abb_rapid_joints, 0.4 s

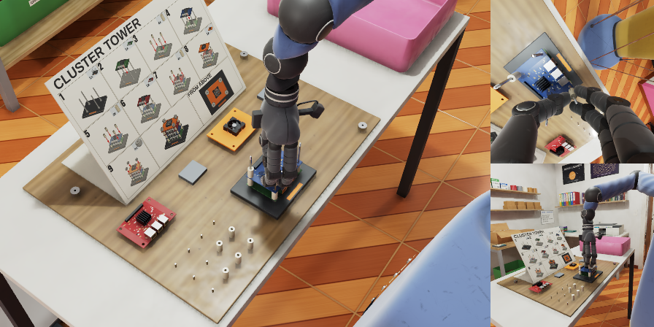R joints 116 30 -107 132 -62 20 35, 509 -11 106, -14 16 -98, -92 35 18, 0, tips 0 -13 176, 15 12 178, -15 6 176. Torso joints 554. Camera -79 463 1088, 51 -35 -78, -57 -82 0
MoveAbsJ [115.8,29.9,-106.7,131.6,-61.8,19.9,35.2], vmax, fine, tool0;
g_MoveTo 0.0;
Set_thumb [0.0,-13.0,176.0];
Set_index [15.2,12.2,177.9];
Set_middle [-15.2,5.9,176.2];
Set_torso [554.2];

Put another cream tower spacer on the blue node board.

MoveAbsJ [114.5,29.6,-107.7,131.7,-61.3,17.8,35.0], vmax, fine, tool0;
Set_thumb [0.0,-9.1,174.2];
Set_index [15.2,6.0,175.7];
Set_middle [-15.2,6.4,176.1];
